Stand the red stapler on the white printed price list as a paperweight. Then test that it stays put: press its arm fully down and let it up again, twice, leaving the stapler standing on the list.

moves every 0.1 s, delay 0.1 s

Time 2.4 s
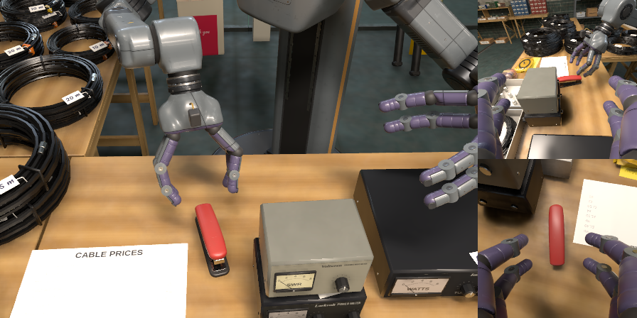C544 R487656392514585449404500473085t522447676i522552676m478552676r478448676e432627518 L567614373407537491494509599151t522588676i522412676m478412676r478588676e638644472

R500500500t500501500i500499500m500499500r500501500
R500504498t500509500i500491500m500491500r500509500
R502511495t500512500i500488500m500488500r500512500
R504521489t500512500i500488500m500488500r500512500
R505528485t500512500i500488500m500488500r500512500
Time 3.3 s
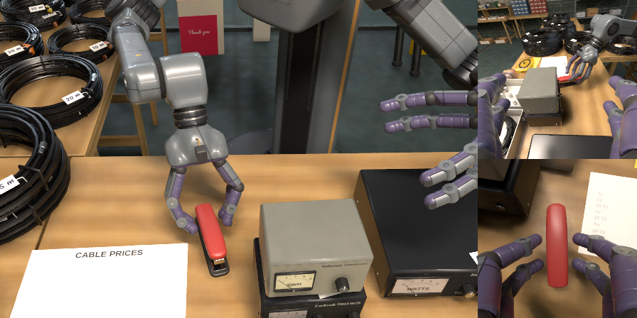C544 R489670384515585449404500472042t522470676i522531676m478531676r478469676e438630514 L567614372407537491494509599151t522588676i522412676m478412676r478588676e638644472

R501505498t500506500i500487500m500487500r500513500
Rt500504498i500494498m500496499r500504499
Rt500511495i500483493m500490495r500510495
Rt500519492i500475489m500483491r500517491
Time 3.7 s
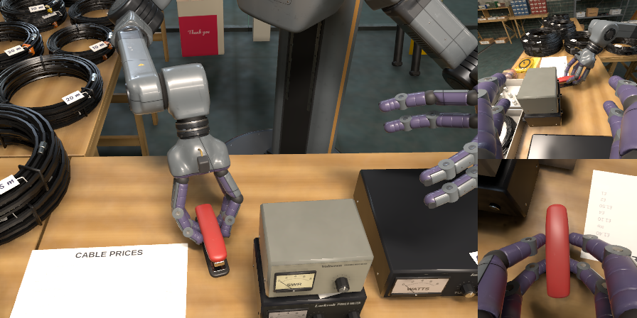C544 R490673382514585449404500473031t522475677i522525678m478518676r478482676e440631513 L567614373407537491494509599151t522588676i522412676m478412676r478588676e638644472

Rt500521492i500472488m500480491r500520491
R500500500m500482491r500518491
Rm500482492r500517492
R500499500
R500494500e502500499
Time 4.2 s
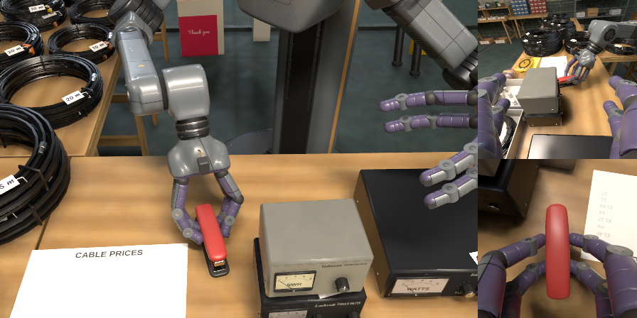C544 R490673382515585449404500472029t522476676i522525676m478517674r478484674e440631513 L567614373407537491494509599151t522588676i522412676m478412676r478588676e638644472

R500487500e501498498
R500479501
R500471500
R500474500
